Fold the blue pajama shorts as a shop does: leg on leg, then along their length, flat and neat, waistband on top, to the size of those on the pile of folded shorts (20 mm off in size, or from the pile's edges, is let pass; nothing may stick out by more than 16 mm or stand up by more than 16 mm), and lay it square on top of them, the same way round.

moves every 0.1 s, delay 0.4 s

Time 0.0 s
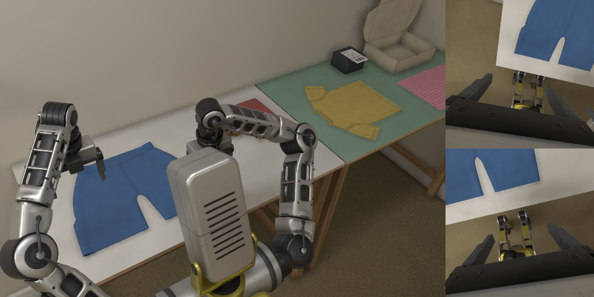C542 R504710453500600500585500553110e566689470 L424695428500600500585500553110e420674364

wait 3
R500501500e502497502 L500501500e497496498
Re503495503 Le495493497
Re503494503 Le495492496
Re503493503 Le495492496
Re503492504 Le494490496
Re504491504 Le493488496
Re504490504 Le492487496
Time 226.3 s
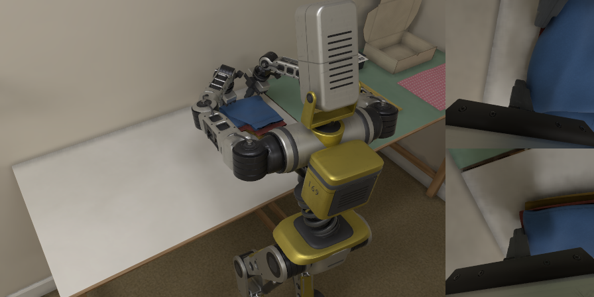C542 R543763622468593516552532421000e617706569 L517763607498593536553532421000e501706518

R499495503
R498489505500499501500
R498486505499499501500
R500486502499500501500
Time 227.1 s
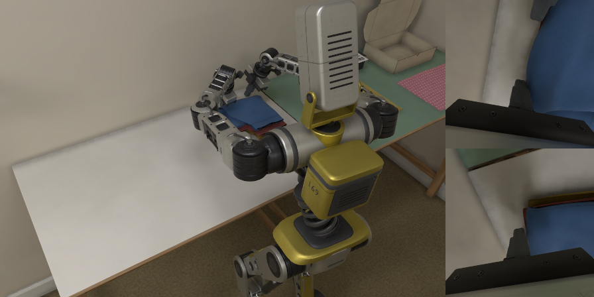C542 R542759623467593515553531421000e617705569 L517763607498593536553532421000e500706517

R514495480498500501500
R512499479498500502500
R510501477498499502500
R509501475
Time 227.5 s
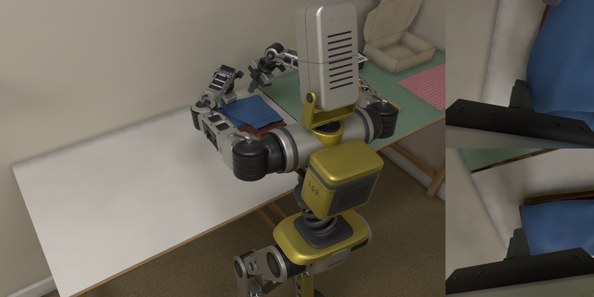C542 R546752619465593512553531421000e623703571 L518763607498593536553532421000e500706517

R509501473499499501500
R508501472498499502500
R507501473
R505501474499499501500
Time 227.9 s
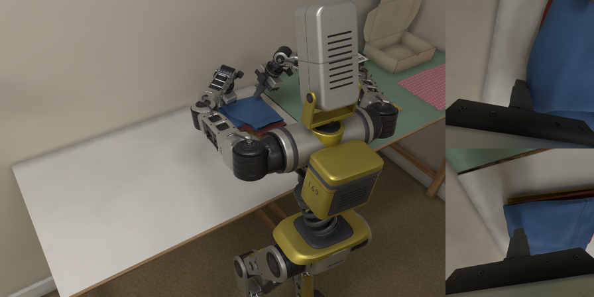C542 R551752611463592510553530420000e635704571 L518763607498593536553532421000e500706517

R503502474499499501500
R500502475
R496503475
R493504476
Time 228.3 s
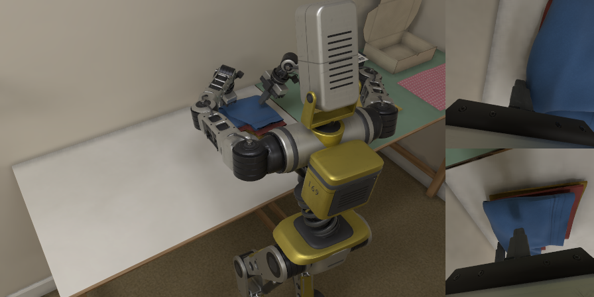C542 R555752598460591508553530421000e645705570 L518763607498593536553532421000e500706517

R491505477
R491506478
R492507481
R492508485
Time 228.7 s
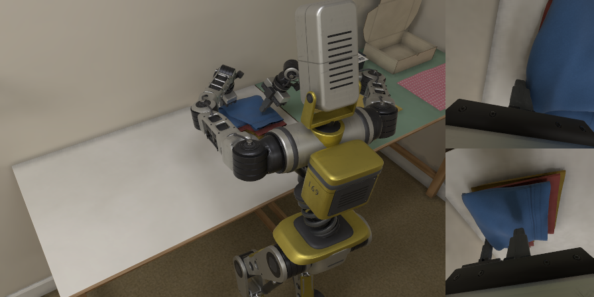C542 R555753588460591508553530421000e648706569 L518763607498593536553532421000e500706517

R494510489
R496513492
R498513495
R500512497
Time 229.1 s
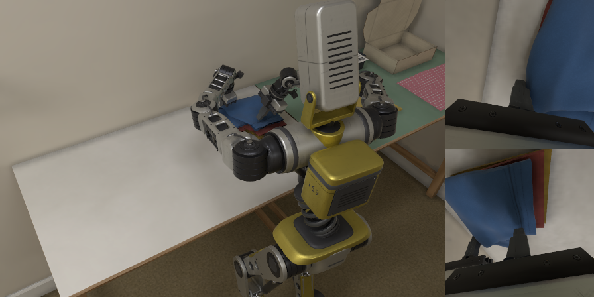C542 R551756577460591507553530421000e646708569 L518763607498593536553532421000e500706517

R501507499
R501503500
hold
hold
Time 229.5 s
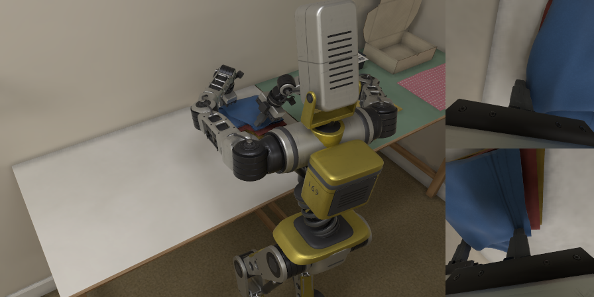C542 R550761574460591507553530421000e644711569 L518763607498593536553532421000e500706517

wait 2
R501502499
R502501499
hold
R501502499
R501502498
R502502497
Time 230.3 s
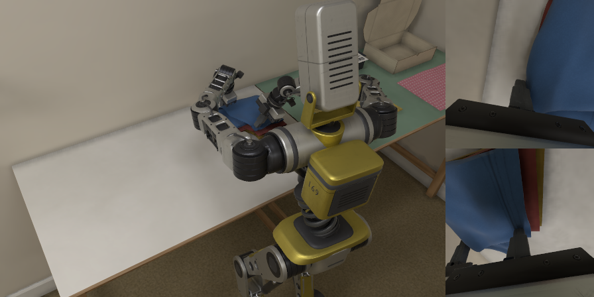C542 R550762574459591508553530421000e645711568 L518763607498593536553532421000e500706517

hold
R502502498
R502502497
R502502497
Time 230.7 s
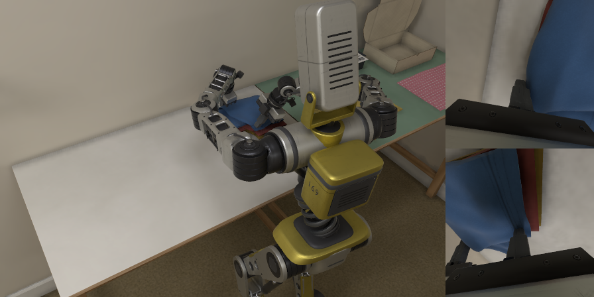C542 R550762574459591508553530421000e645711568 L518763607498593536553532421000e500706517

R502503498
R502503498
R502502497
R502502497
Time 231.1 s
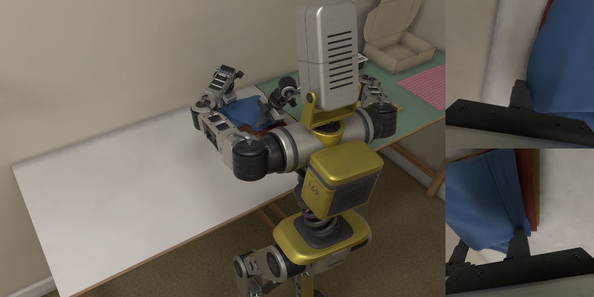C542 R551762573459591508553530421000e645711568 L518763607498593536553532421000e500706517

R502503497
R502502497
hold
R501502499
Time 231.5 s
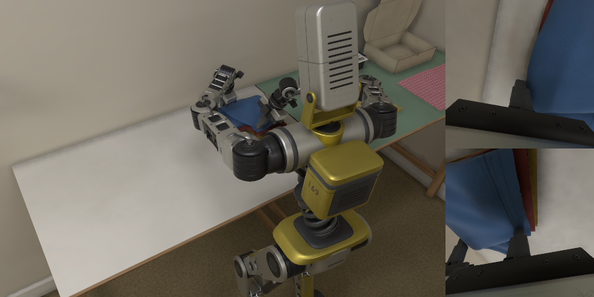C542 R551762572459591508553530421000e646712568 L518763607498593536553532421000e500706517

hold
hold
L499492502499500500500
L498484503498500500500
L499483502497500500500
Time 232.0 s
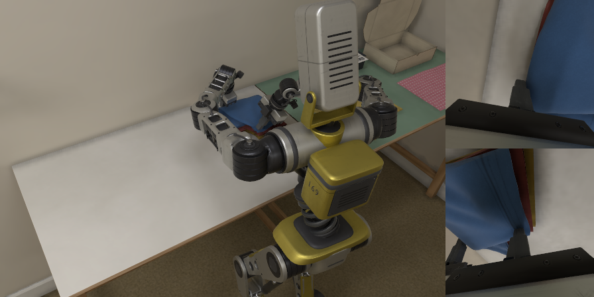C542 R552762571459591508553530421000e646712568 L518763607498593536553532421000e500706517

L499488499496499499500
L498491495495499499500
L496493491495500500500
L496496488494500499500
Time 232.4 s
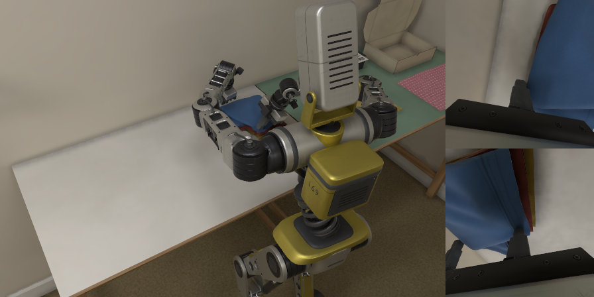C542 R552762571459591508553530421000e646712568 L517760607498594535553530421000e501704518

L496499488494499499500
L497502489494499499500
L498505490494499499500
L499509494
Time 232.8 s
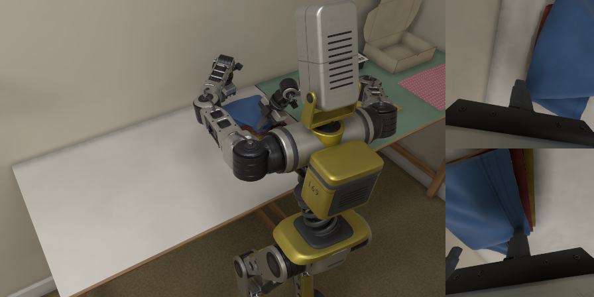C542 R552762571459591508553530421000e646712568 L516755605499596527553524419000e502701519

L500510498498500500500
L500511500
L500511500
L500511500
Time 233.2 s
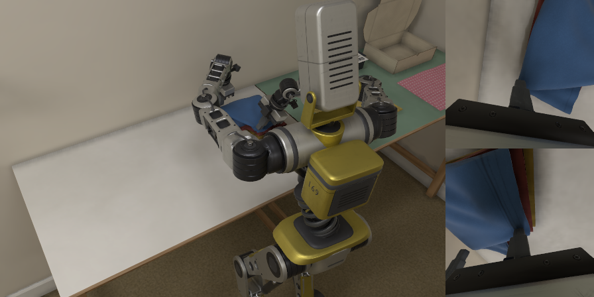C542 R552762571459591508553530421000e646712568 L515756600500598519555516418000e501701519

L500510500
hold
L500504499500500500500
R500502500
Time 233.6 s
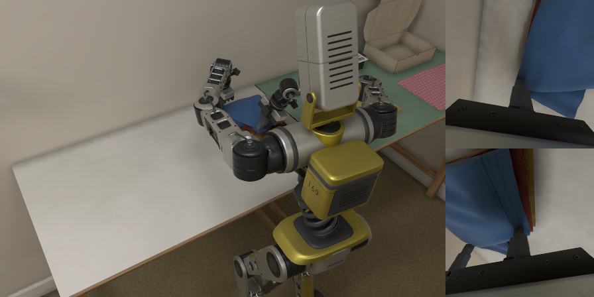C542 R552762571459591508553530421000e646712568 L515761600500598518555515418000e503703519

hold
hold
hold
hold
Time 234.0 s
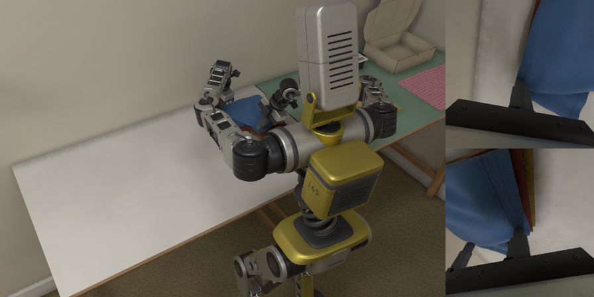C542 R552762571459591508553530421000e646712568 L515762600500598519555516418000e503704519

L500493499500500498500
L500484499501501497500
L501486501503501495500e488493496
L503493502503501494500
R500503500 L505497504503501494500
L508498505504501494500
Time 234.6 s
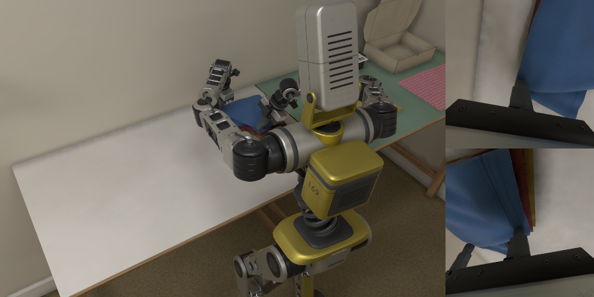C542 R552762571459591508553530421000e646712568 L515761600501598519555515418000e502704518

L511498507504501493500
L514499508503501493500
L516500510504501494500
L516501511504501494500
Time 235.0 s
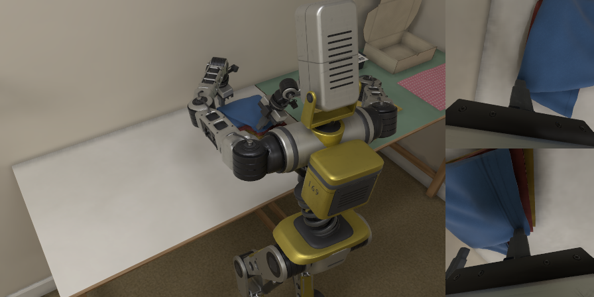C542 R552762571459591508553530421000e646712568 L517757601510597524555515417000e498702517

L510504507
L504507502
L500509500
L499510500
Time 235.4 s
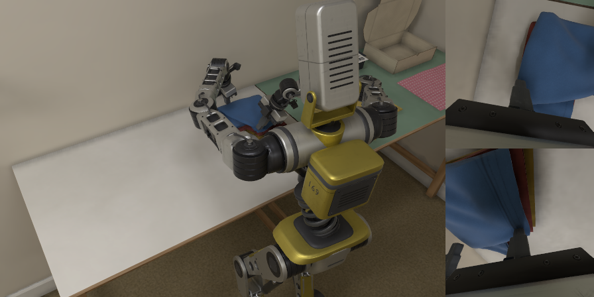C542 R552762571459591508553530421000e646712568 L523756605520593530555514418000e500704517

R501502499 L499510500
L500509500
L500506500
R500502500
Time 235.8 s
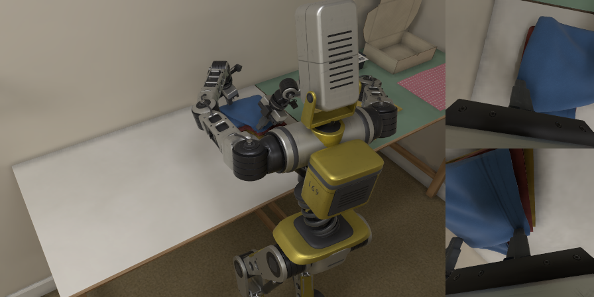C542 R552762571459591508553530421000e646712568 L525759606522593530555514418000e502706518

hold
hold
hold
R502493501498501497500
R505484503496501494500
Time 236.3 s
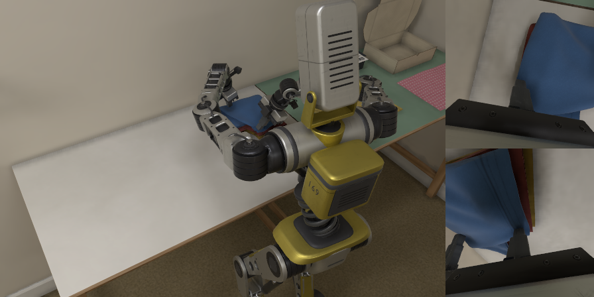C542 R552762571459591508553530421000e646712568 L525761606522593531555515418000e502707518

R507486506497501493500 L500503499
R509494508497501492500
R512498510497501491500
R514499511498501491500
R515500511498501491500
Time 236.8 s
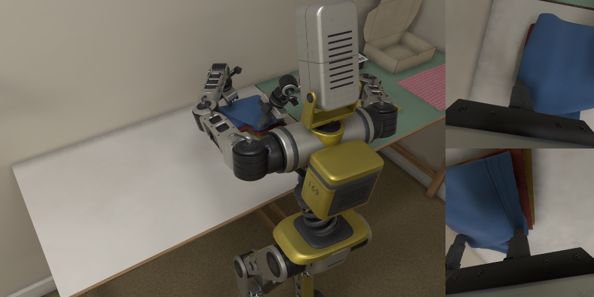C542 R553759572463593506553526420000e645709569 L525761606522593531555515418000e502707518

R514500511498501491500
R513504510498501491500
R512508508498501492500
R507508504499500495500
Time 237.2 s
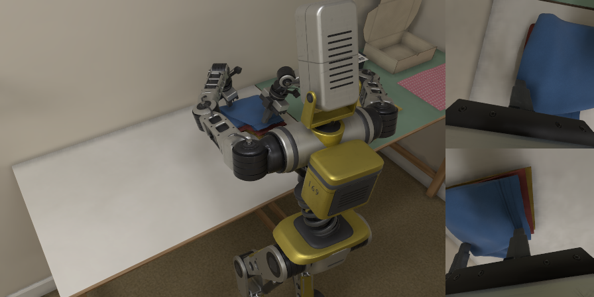C542 R558757576476597503555516418000e643706570 L525761606522593531555515418000e502707518

R502507501500500498500
R501507499
R501507499
R501507499
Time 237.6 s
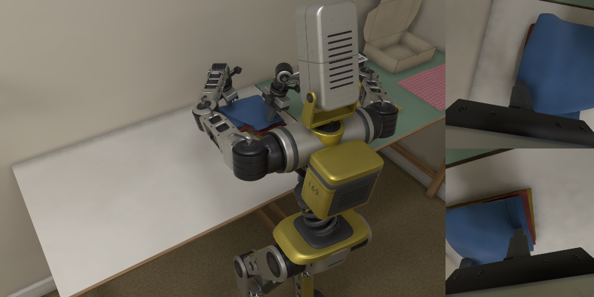C542 R563758580487599500555507417000e642705570 L525761606522593531555515418000e502707518

R500506499
R500504500
hold
hold
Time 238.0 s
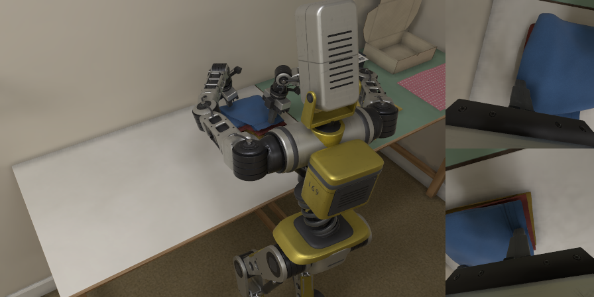C542 R565761580490600500555505417000e641706570 L525761606522593531555515418000e502707518

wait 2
R500501499
R501501499
R501502498
R501502497
R502501497
R502502498
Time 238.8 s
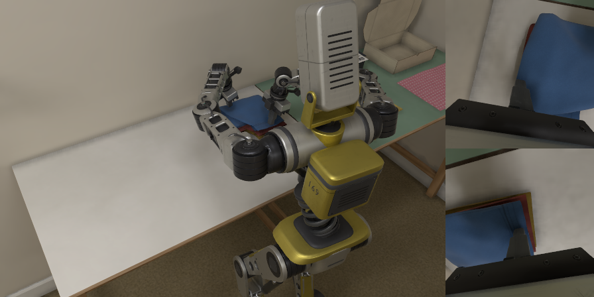C542 R565763580490600500555506417000e642706570 L525761606522593531555515418000e502707518

hold
R500501499
hold
hold
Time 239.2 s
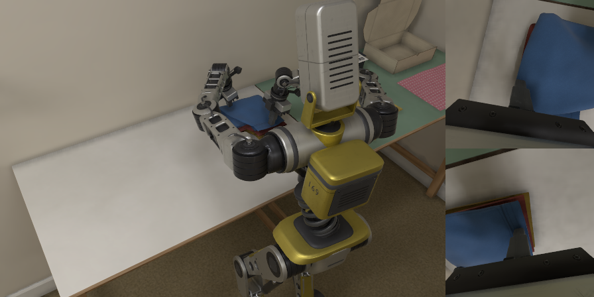C542 R565763579490600501555506417000e642706570 L525761606522593531555515418000e502707518

hold
R501489501498500502500
R501479502497499504500
R501481507498499505500
R499488513498500506500
R496492521497500507500
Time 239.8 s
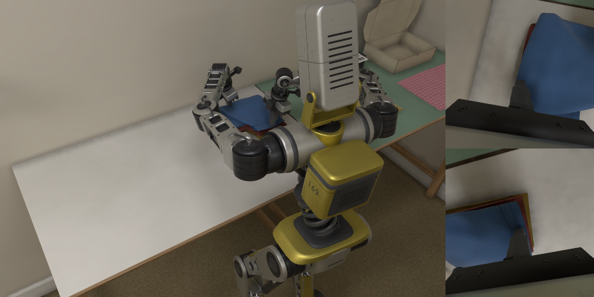C542 R566763579490600500555506417000e642706570 L525761606522593531555515418000e502707518

R494494527497499507500
R492495530498499506500
R489496531498500506500
R487498528498500506500
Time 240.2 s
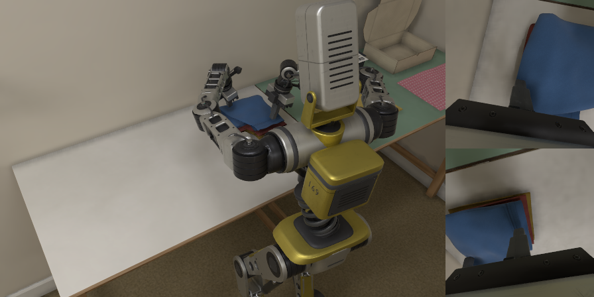C542 R566756581483599497555507417000e646704570 L525761606522593531555515418000e502707518

R486500525499500505500
R484500523500500504500
R482500523500500503500
R481500523501500503500
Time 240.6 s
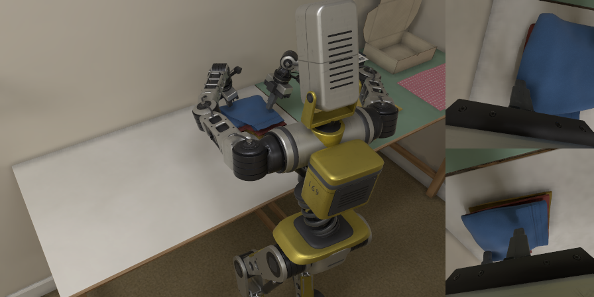C542 R562753594474596492555508417000e643704570 L525761606522593531555515418000e502707518

R481500522501500503500
R481501519501500502500
R480502517501500502500
R479505514
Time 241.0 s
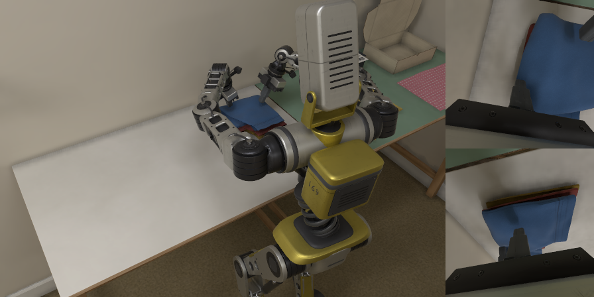C542 R556753603468594490555510417000e633705571 L525761606522593531555515418000e502707518

R479509510500500501500
R487510505
R496510501
R500510501
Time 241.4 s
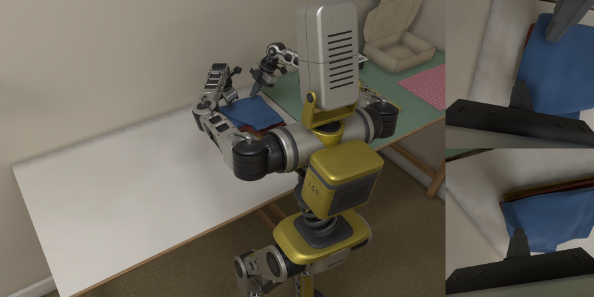C542 R546753613464593491555513417000e620704570 L525761606522593531555515418000e502707518

R500510500
R500510500
R500509501
R500506500
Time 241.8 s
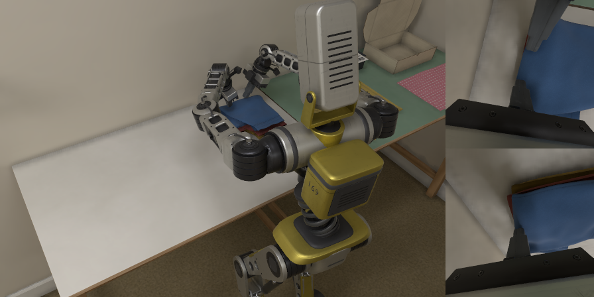C542 R540757615463593490555513417000e610704568 L525761606522593531555515418000e502707518

hold
hold
hold
hold
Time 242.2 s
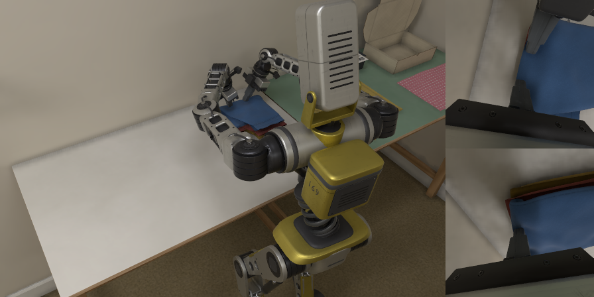C542 R540761615463593491555513417000e609705567 L525761606522593531555515418000e502707518

R501494501500500499500 L500496500
R502487501 L500489500
R503488501500500499500 L500488500
R506492501499500498500 L501492500501500500500
R509497500499500496500 L503496502
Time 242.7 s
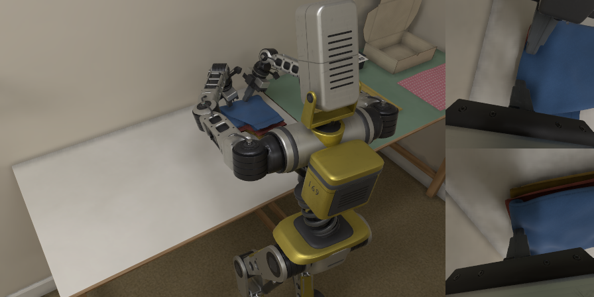C542 R540761615463593491555514417000e610705567 L525761606522593531555515418000e502707518

R512499499498500496500 L506498504501500500500
R517499498498501496500 L510499506502500500500
R521499497498501496500 L513500508502500500500
R523500495497500496500 L515500510502500500500
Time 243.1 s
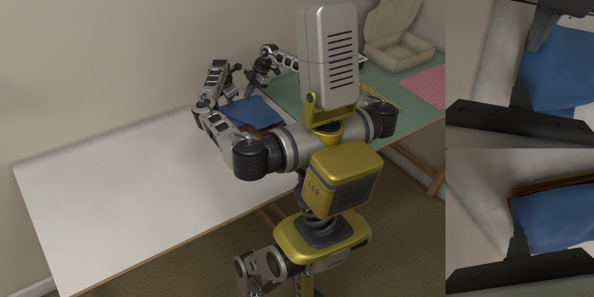C542 R542757616465593490555512417000e610703568 L525757606522593531555515418000e501705518

R523501496497500497500 L516500510
R515504497499500498500 L510503506
R505508499 L504506502
R500509500 L500509500
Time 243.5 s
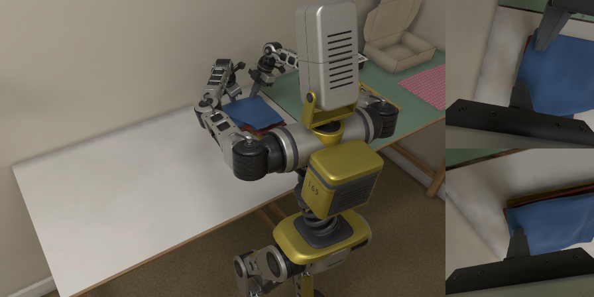C542 R549756615471595488555507417000e615703569 L529757609522592533555516418000e505705519

R499509500 L500509500
R500509500 L500509500
R500509500 L500508500
R500506500 L500505500
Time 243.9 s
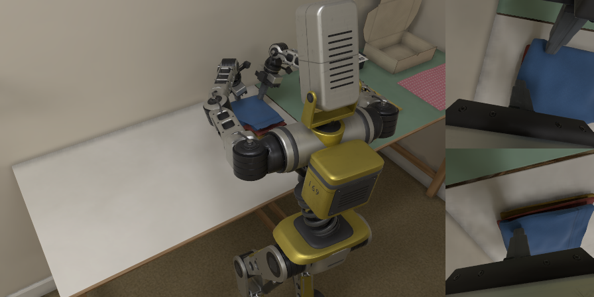C542 R556758614474596487555503416000e621704570 L533758612522591534555518418000e511705522

hold
hold
hold
L499503500
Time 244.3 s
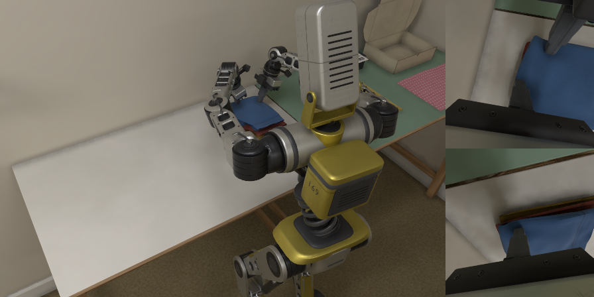C542 R555761614474596487555503417000e620705570 L533761612522591534555518418000e512706521

hold
L500503500500500500500
hold
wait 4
R500493500 L499493499499500501500
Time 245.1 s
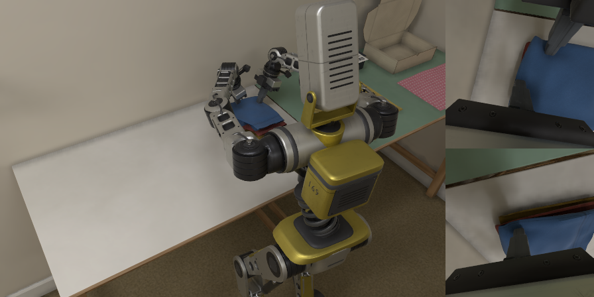C542 R555762614474596487555503417000e620706570 L533761612522591535555518418000e512706521

R500485501 L498483497
R501485501 L497484492497500502500
R500488501 L495490487495499503500
R499492504502499498500 L493495481495499504500
R498495507504500497500 L490496476495500504500e474498491
R497497508505500497500 L488497472494500503500e473498489
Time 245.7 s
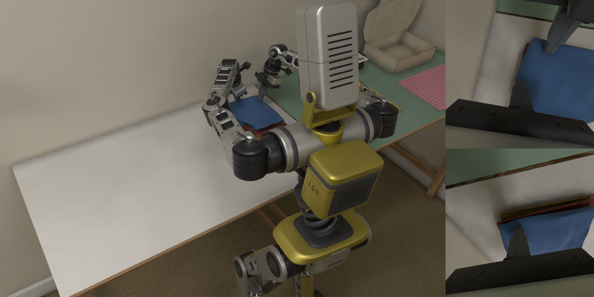C542 R556759614474596486555503417000e621704570 L533758611521592534554518418000e510705521

R498498509505500497500 L489498470494499503500e474500488
R498500507505500496500 L490500470494499503500e477501488
R498501506504501496500 L491500472494499503500e481499489
R498500506504501496500 L493501473494500503500
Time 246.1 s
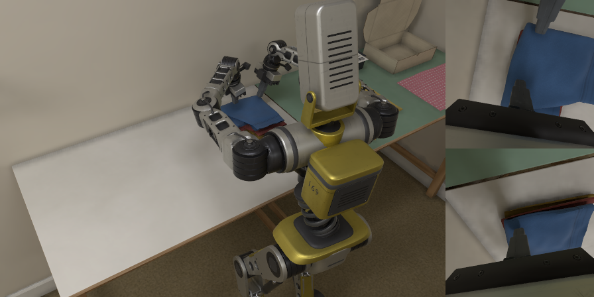C542 R555755616477597490555505417000e619702570 L529755602515595526554514417000e502704519

R498500505504500496500 L495502474493500503500
R498501504504500496500 L495504474492500503500
R498502504504501496500 L496505474493500503500
R498503504504501497500 L497506474493500503500
